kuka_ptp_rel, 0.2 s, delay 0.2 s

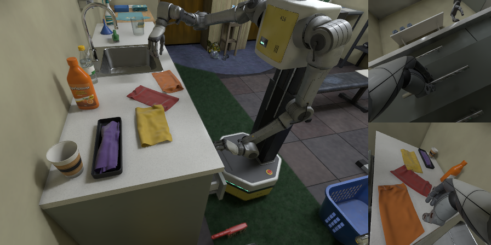R joints 42 59 -29 112 73 -73 5, 652 -271 1072, -1 0 -100, 72 69 -1, 30, tips 15 28 135, 25 74 136, 6 74 136, -11 74 132. L joints -16 -1 -14 61 -6 53 8, 445 164 662, 85 -28 -46, -47 1 -88, 0, tips 17 -43 134, 24 -60 135, 5 -56 134, -11 -54 131. Torso joints 792. Base. Camera 826 815 1505, -23 -72 -66, -96 28 3

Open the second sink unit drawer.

R: GRIP(29.6)
L: PTP_REL {A1 -2.03, A2 0.10, A3 -0.41, A4 1.01, A5 -0.38, A6 0.88, A7 -0.12}
